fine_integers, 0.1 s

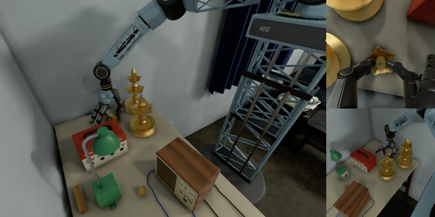R 620 -539 793, 0 14 -99, 99 14 2, 25, tips 0 -25 175, 30 121 160, 0 24 178, -30 121 161. Camera 862 206 1415, -51 -61 -61, -78 62 4
61960,-53880,79305,-19926,-23075,-1613,2540,0,-2490,17534,3034,12084,16028,0,2380,17768,-3034,12077,16052

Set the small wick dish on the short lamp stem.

61953,-53916,79293,-19933,-23087,-1628,1040,0,-1530,17162,3034,11298,16614,0,678,17142,-3034,11294,16635
